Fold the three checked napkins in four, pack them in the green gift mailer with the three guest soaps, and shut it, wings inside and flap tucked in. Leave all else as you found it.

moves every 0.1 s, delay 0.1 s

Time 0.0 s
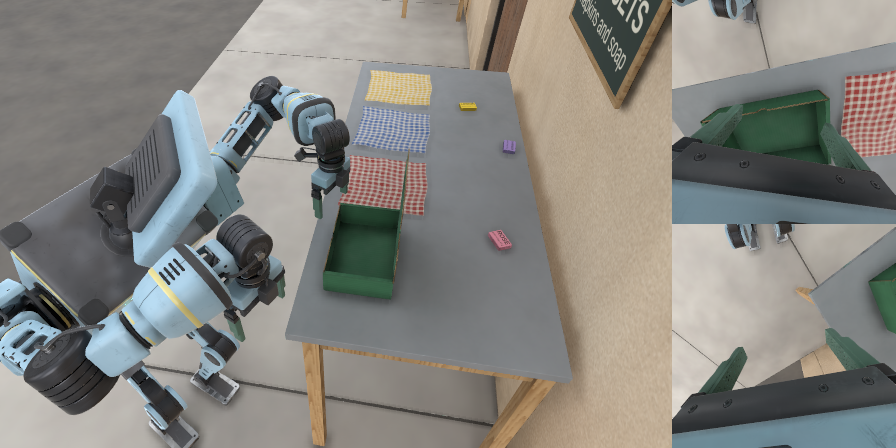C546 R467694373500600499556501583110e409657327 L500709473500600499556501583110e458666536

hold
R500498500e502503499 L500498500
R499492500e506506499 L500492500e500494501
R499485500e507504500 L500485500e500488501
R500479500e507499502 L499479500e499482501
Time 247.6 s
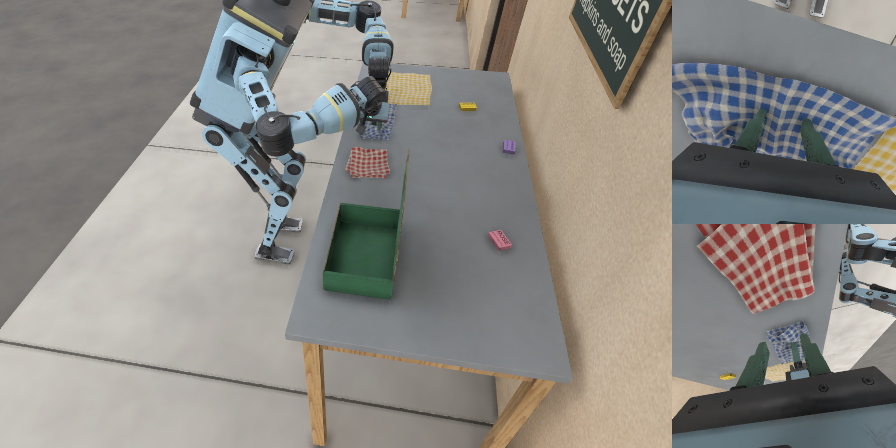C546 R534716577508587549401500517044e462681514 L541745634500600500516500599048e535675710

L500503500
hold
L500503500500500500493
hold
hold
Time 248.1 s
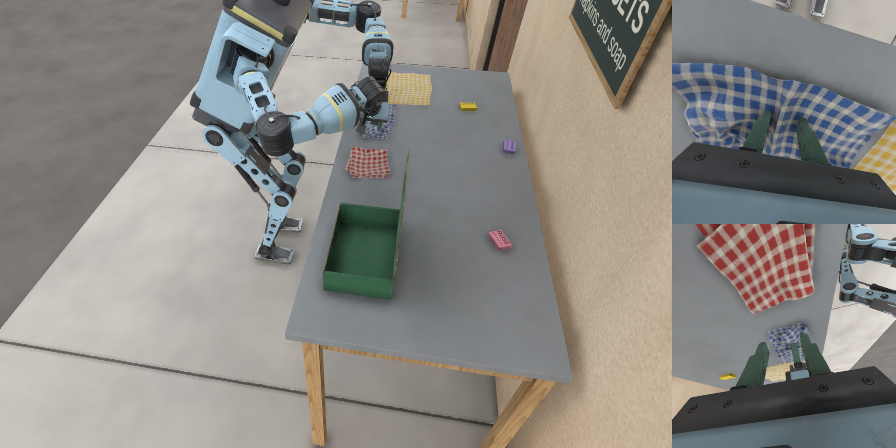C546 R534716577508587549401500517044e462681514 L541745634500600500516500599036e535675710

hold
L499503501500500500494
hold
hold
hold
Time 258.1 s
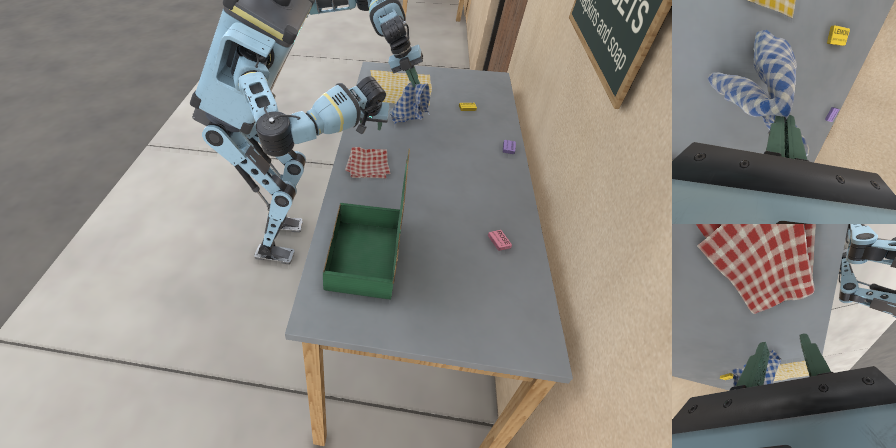C546 R534716576508587549401500517044e462681514 L576703625546588492587453486002e533651705

L497507501500500497500e500498501
L495508501500500497500
L494510501499500497500
L493510501499500496500
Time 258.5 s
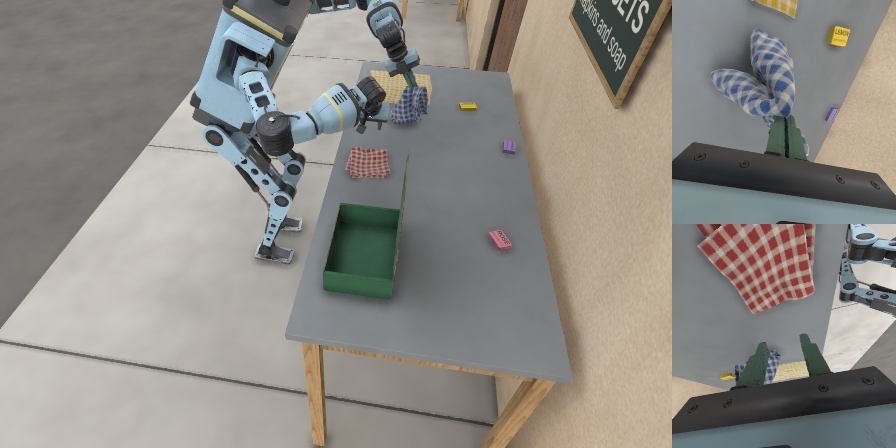C546 R534716576508587549401500517044e462680514 L574706625550586492585449486002e534651706

L493510501499500496500
L492510501499500497500
L491509501500500497500
L490509502500500497500
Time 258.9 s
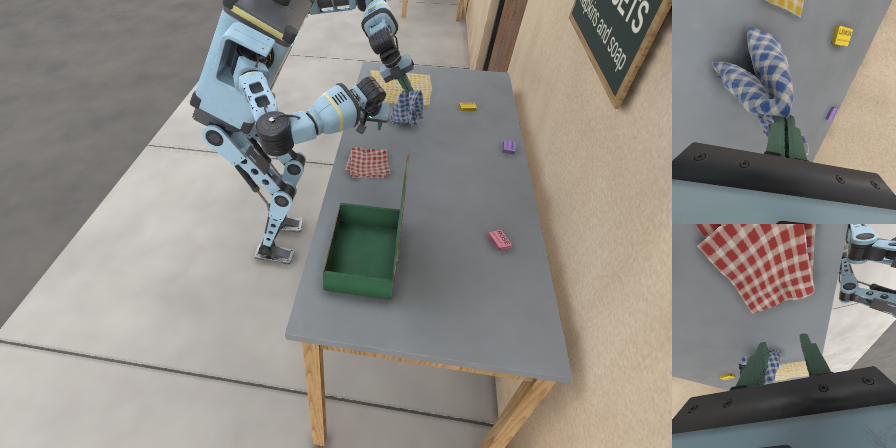C546 R534716576508587549401500517044e462680514 L571711626555583490582444487002e534653707

L489509502500500498500
L487509502500500498500
L486509502
L486509502500500498500e500500500
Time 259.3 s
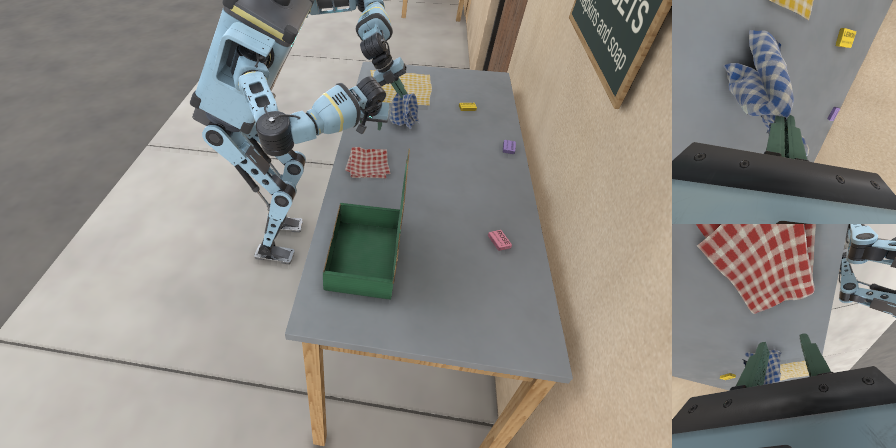C546 R534716577508587549401500517044e462680514 L566715627558581490580441487002e534654708

L485510503
L484510502499500498500
L485510502499500498500
L485511503
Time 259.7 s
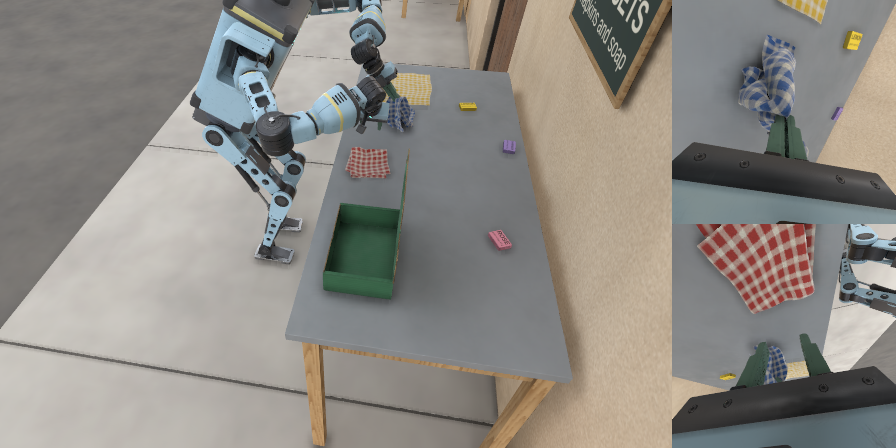C546 R534716576508587549401500517044e462681514 L559719628560579490578439487002e534655708

L484512503500500499500
L483513502
L483513502500500499500
L483514503e500503496
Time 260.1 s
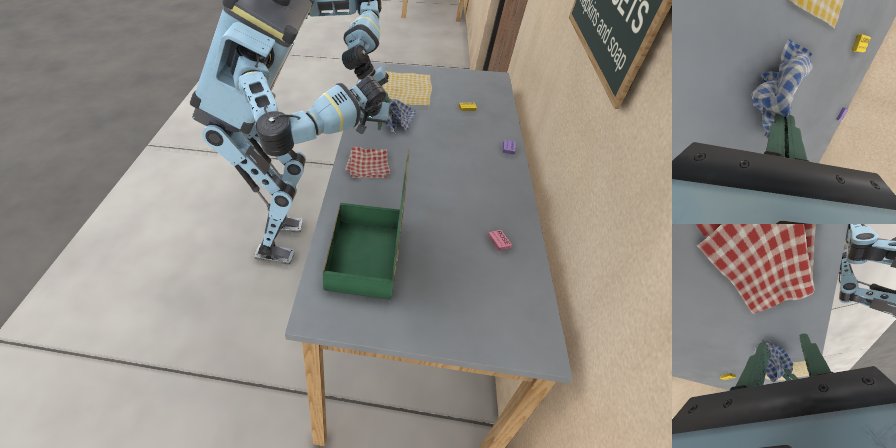C546 R534716576508587549401500517044e462681514 L552724629561578490577438487002e535658707

L484514503500500499500
L484513503
L484513503500500499500
L485512502
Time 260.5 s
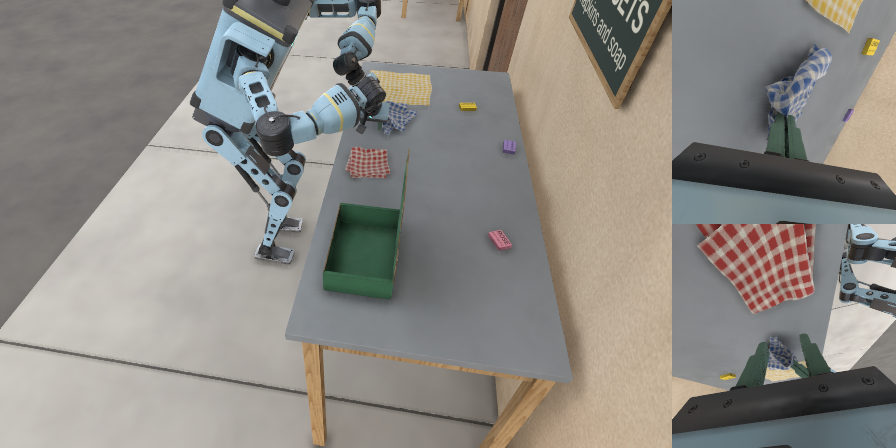C546 R534716576508587549401500517044e462680514 L545730631563577490576437487002e535660705

L486511502500500499500
L486511502500500499500
L487510502500500499500
L488509502500500499500
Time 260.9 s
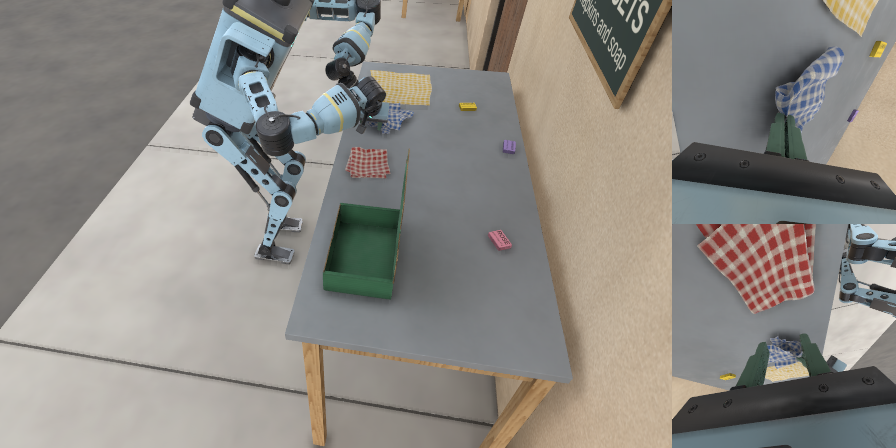C546 R534716576508587549401500517044e462680514 L539736631564576489575435488002e535664702

L488509502500500499500
L488509503500500499500
L489508502
L490507501500500499500
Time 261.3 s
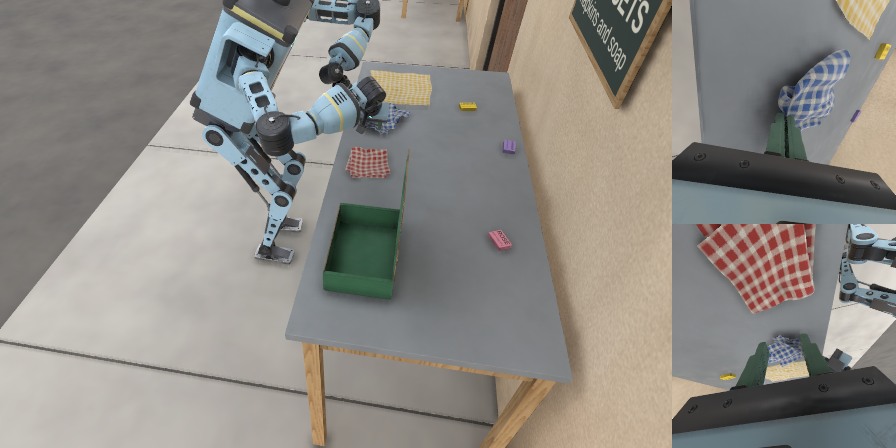C546 R534716576508587549401500517044e462680514 L533739632565575489574434488002e534668700

L492506501
L495504501e499500496
L497502501
hold
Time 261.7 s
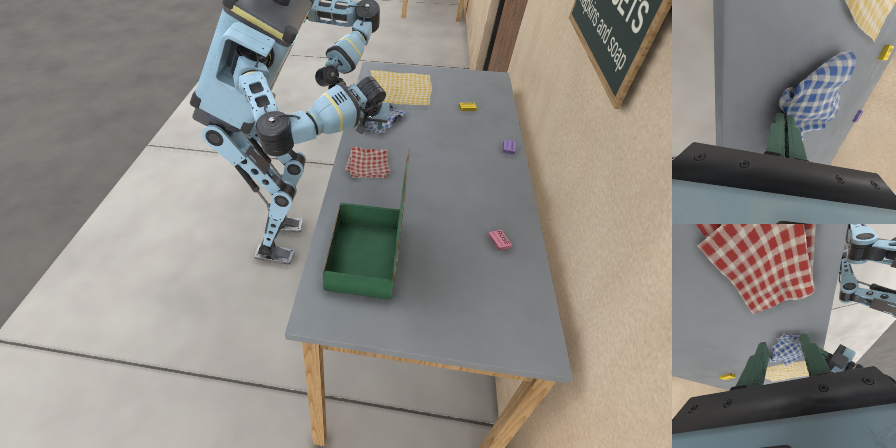C546 R534716576508587549401500517044e462680514 L530742633566575489574433488002e534670698

L499501500
hold
hold
hold
L500500500500500499508
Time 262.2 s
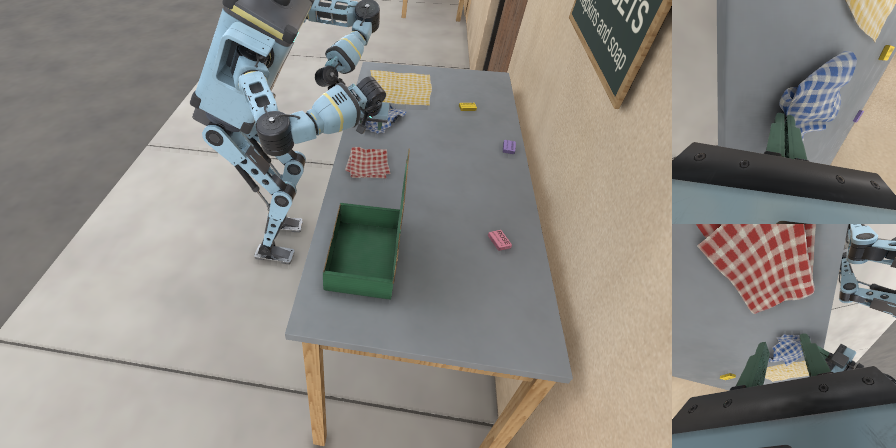C546 R534716576508587549401500517044e462680514 L530742633566575489574434488002e534670697

hold
L500500500
hold
L500499500500500500510
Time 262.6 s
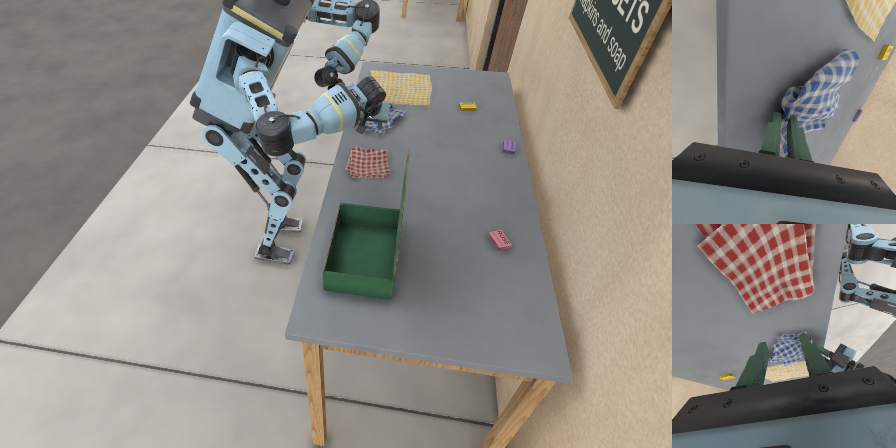C546 R534716576508587549401500517044e462680514 L530742633566574489573433488010e533670697

hold
L500499500
L496495501
L492491501500500500504
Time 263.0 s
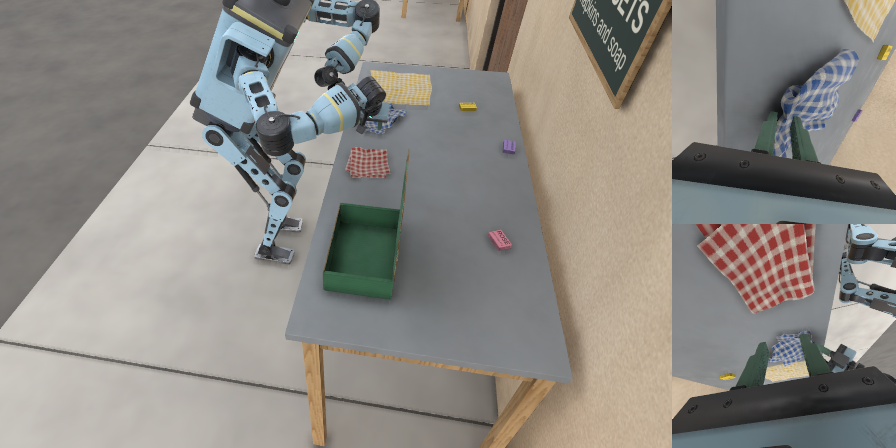C546 R534716576508587549401500517044e462680514 L530741633566574489573433488020e533669697

L489487501
L491485502500500501503
L496486500501500506500
L503487498502500511500
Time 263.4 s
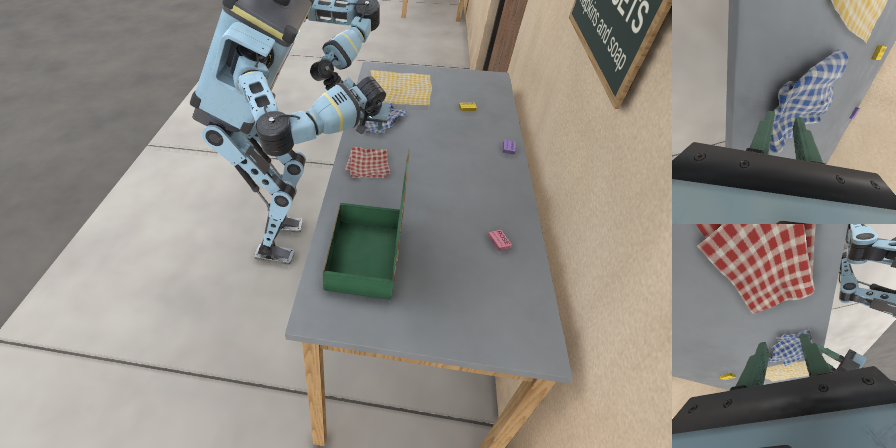C546 R534716576508587549401500517044e462680514 L526735634565575489574434487027e533667697

L509487496502500513500
L514487495502500514505
L517488493502500514500
L518488492502500513503
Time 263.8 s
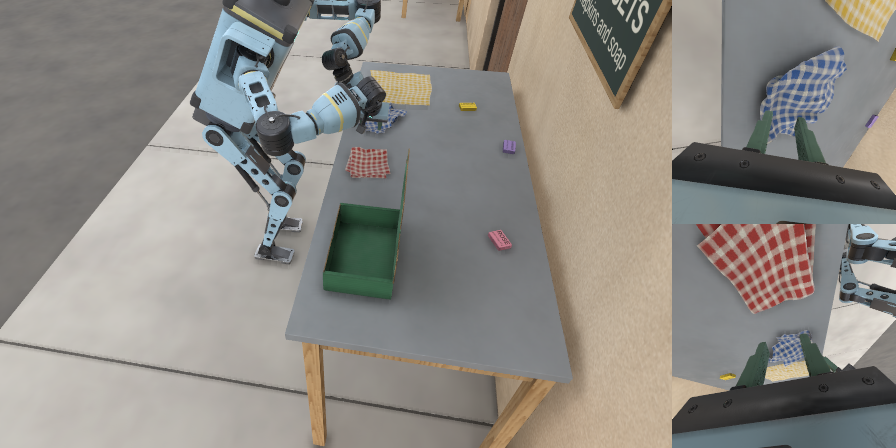C546 R534716577508587549401500517044e462680514 L530730632548587492586451486032e535663704

L517488491502500513500
L516489491502500513509
L515490491502500512500e499495496
L513491490502500510508e499496494
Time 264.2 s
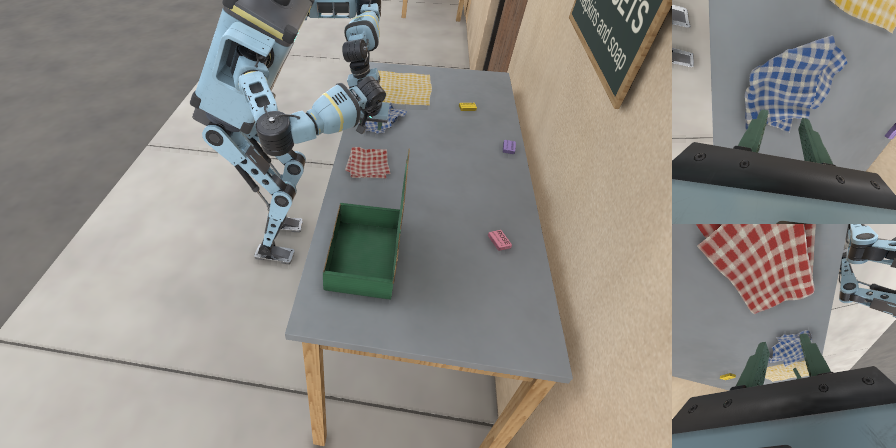C546 R534716576508587549401500517044e462680514 L537725628530595495594470484044e535662706

L512491489501500510500
L512492488502500510509
L513491487502500509500
L512493486502500509509
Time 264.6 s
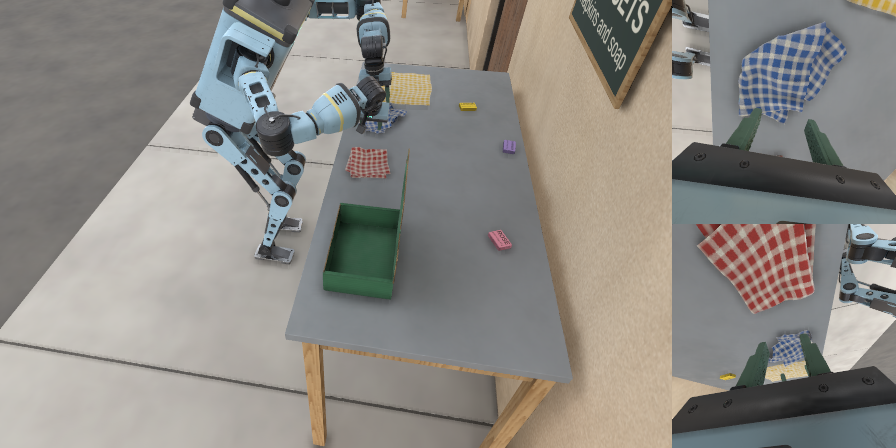C546 R534716577508587549401500517044e462681514 L543720623514599498598486484061e534661702

L512494485502500510500
L511495485501500509500
L507497491500500505500
L502499497
